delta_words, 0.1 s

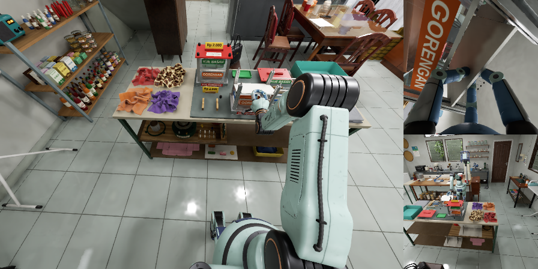R 323 525 641, 6 -3 100, -2 -100 -3, 0, tips 0 -9 143, 4 5 146, -5 5 146. Base. Camera 1507, 0 84 55, 100 0 0

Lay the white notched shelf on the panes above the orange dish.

R left 1 down 9 near 1 tipaway 0 open 46t500529479i465477459m536476457 B500500500
